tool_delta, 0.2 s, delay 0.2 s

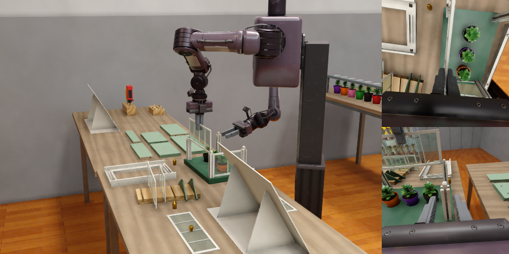R 172 604 2127, -89 26 -37, -38 0 92, 34. L 35 513 1931, 0 100 0, 93 0 38, 3. Base. Camera 732, 0 26 97, 100 1 0

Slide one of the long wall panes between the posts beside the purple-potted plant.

R500500500 L500500509500500500497 B500500500
